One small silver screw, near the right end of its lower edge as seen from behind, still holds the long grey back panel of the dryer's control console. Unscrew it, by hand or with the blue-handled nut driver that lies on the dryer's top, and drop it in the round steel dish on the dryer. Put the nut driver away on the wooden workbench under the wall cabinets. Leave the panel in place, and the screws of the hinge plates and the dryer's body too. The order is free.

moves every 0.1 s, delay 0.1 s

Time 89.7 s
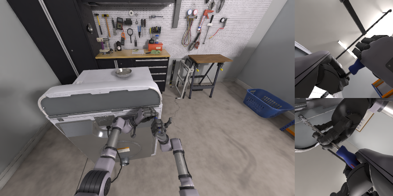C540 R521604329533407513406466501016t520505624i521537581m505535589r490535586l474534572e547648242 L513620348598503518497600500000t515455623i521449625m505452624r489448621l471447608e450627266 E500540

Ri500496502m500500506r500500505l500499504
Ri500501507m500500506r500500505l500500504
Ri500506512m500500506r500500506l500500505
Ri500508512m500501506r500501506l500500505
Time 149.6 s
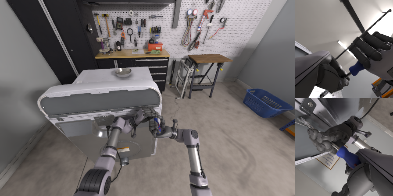C540 R508605328464407505407536500020t518508623i522544567m505542566r489541566l473535554e557648243 L514621348598503518497600500000t514456624i521449626m505455623r489451622l470446609e450626267 E500540

R527499510494501556500i500500492r500502500l500502497
R526504510495501552500
R516504509498501533500i500498497l500502502
R507502508500501513500i500497495l499503503
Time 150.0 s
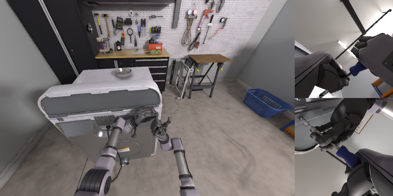C540 R521604330536408515407464501020t518508623i522543566m505542565r488543566l473535553e548649242 L514621348598503518497600500000t514456624i521449626m505455623r489451622l470445609e450625267 E500540

R503500507502501503500i500496494l499503504 Ll500501500
Rl499503502
Rt499497501i500497493m500498498r500495495l500501500
Rt501512501i500499492m500497497l500499497
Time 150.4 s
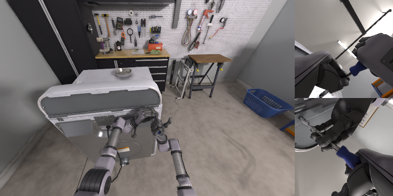C540 R522604330541410516409458501019t518508623i522542566m505542565r488543566l473538557e545648242 L514621348598503518497600500000t514456624i521449626m505455623r489451622l470445609e450625267 E500540

Rt504530499i500500491m500496496r500496495l500497495 Ll500502500
Rt505536496m500496495r500497494
Rt505538489r500498493l500498495
Rt505537481i500501491m500500495r500498492l500499495 Ll500503499
